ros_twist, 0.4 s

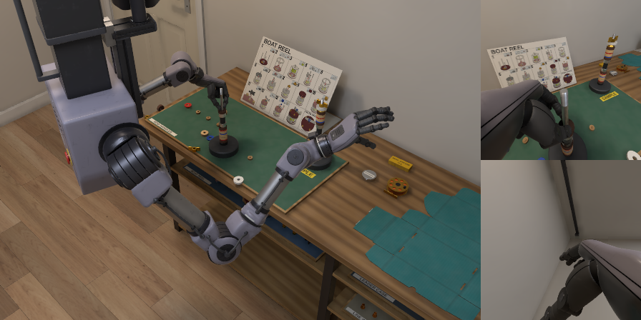R 684 -317 494, 92 -36 -19, 16 -9 98, 96, tips 15 -12 123, 26 105 124, 5 106 125, -16 106 122, -40 102 103. L 508 338 217, 6 -49 -87, -97 -23 7, 1, tips 17 -33 124, 21 -52 123, 5 -45 63, -12 -43 55, -28 -41 51. Base. Camera -134 -1170 1369, 32 68 -66, 90 -44 -1

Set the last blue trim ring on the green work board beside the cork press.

right_twist: {linear: {x: 0.000, y: 0.000, z: 0.000}, angular: {x: 0.00, y: 0.00, z: 0.00}}
right_gripper: {position: 0.096}
right_thumb: {thumb_x: 0.000, thumb_y: 0.000, thumb_z: 0.000}
right_index: {index_x: 0.000, index_y: 0.000, index_z: 0.000}
right_middle: {middle_x: 0.000, middle_y: 0.000, middle_z: 0.000}
right_ring: {ring_x: 0.000, ring_y: 0.000, ring_z: 0.000}
right_little: {little_x: 0.000, little_y: 0.000, little_z: 0.000}
left_twist: {linear: {x: 0.000, y: 0.000, z: 0.000}, angular: {x: 0.00, y: 0.00, z: 0.00}}
left_gripper: {position: 0.003}
left_thumb: {thumb_x: 0.002, thumb_y: 0.030, thumb_z: 0.008}
left_index: {index_x: 0.000, index_y: -0.015, index_z: 0.005}
left_middle: {middle_x: 0.000, middle_y: 0.000, middle_z: 0.000}
left_ring: {ring_x: 0.000, ring_y: 0.000, ring_z: 0.000}
left_little: {little_x: 0.000, little_y: 0.000, little_z: 0.000}
cmd_vel: {linear: {x: 0.000, y: 0.000}, angular: {z: 0.000}}
